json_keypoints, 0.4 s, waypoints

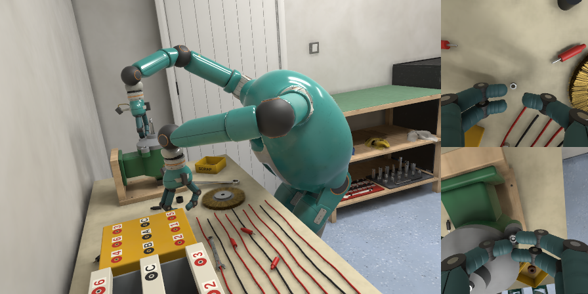R 570 -59 988, -1 3 -100, -17 -98 -3, 0, tips 0 -11 130, 12 9 131, -12 3 128. L 501 308 830, 0 0 -100, -91 -40 0, 18, tips 0 18 129, 12 -17 131, -12 -17 131. Base. Camera 578 1176 1282, -23 -93 -29, -96 27 -12
{"right": {"points": [572.3, -62.7, 1107.6, 572.2, -48.6, 988.0, 568.7, -68.7, 987.4], "thumb": [0.0, -11.3, 130.3], "index": [11.5, 9.5, 130.8], "middle": [-11.5, 2.9, 128.3]}, "left": {"points": [501.5, 308.2, 950.1, 483.8, 300.5, 830.1, 518.5, 315.9, 830.0], "thumb": [0.0, 18.2, 129.3], "index": [11.5, -16.9, 130.5], "middle": [-11.5, -16.9, 130.6]}, "base": [0.0, 0.0, 0.000]}

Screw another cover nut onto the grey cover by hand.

{"right": {"points": [573.9, -62.1, 1106.6, 575.3, -46.0, 987.0, 567.6, -71.5, 986.4], "thumb": [0.0, -15.5, 130.3], "index": [11.5, 13.6, 130.8], "middle": [-11.5, 6.9, 128.3]}, "left": {"points": [501.8, 308.3, 949.8, 484.1, 300.6, 829.9, 518.8, 316.0, 829.8], "thumb": [0.0, 17.8, 129.4], "index": [11.5, -16.8, 130.6]}}
